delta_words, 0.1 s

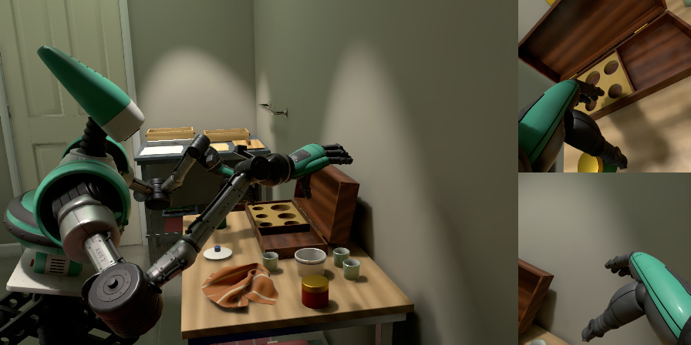R 144 258 983, 52 66 54, 67 -71 21, 96, tips 15 -12 123, 21 106 124, 4 106 125, -13 107 122, -28 104 102. L -89 442 1347, 0 100 0, -96 0 -29, 96, tips 15 12 123, 21 -106 124, 4 -106 125, -13 -107 122, -28 -104 102. Base. Camera 547, -1 24 97, 100 3 0

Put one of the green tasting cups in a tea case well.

R away 1 tipaway 0t500500500i500500500m500500500r500500500l500500500 L down 1 away 1 tipaway 0 B505519479
